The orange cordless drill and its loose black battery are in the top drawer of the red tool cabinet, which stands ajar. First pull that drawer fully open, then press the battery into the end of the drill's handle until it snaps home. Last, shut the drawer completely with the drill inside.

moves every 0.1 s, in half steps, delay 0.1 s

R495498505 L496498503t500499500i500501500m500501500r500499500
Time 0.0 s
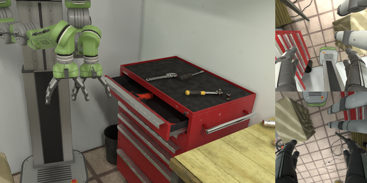C527 R438635493500600500596500527126t518426647i518574647m482574647r482426647e386588549 L458644520500600500404500472126t518574647i518426647m482426647r482574647e437606590

L511502508500498500500t500494500i500506500m500506500r500494500
L535506516500496500500t500488500i500512500m500512500r500488500
L561512528500494500500t500488500i500512500m500512500r500488500
L581514537500492500500t500491500i500511500m500511500r500489500
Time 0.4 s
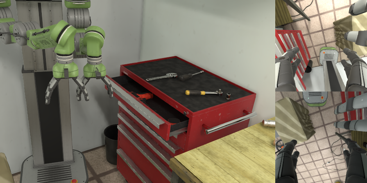C527 R438634493500600500596500527126t518426647i518574647m482574647r482426647e386588549 L463645522499600500404499471115t518565647i518435647m482435647r482565647e439607591

L592516542500490498500t500494500i500511500m500511500r500489500
L594518541500488498500t500495500i500511500m500511500r500489500
L594520541500488498500t500495500i500509500m500509500r500491500
L594518541500490498500t500494500i500504500m500504500r500496500
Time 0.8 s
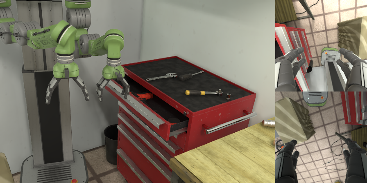C527 R438634493500600500596500527126t518426647i518574647m482574647r482426647e386588549 L483649530499600500407499463093t518557647i518448647m482448647r482552647e446609594

L594518543500490498500t500493500i500503500m500503500r500497500
L596518543500488500500t500499500i500507500m500507500r500493500
L596518541500488498500t500489500i500523498m500523498r500477498
L594518541500490498500t500499500i500500499m500500499r500500499
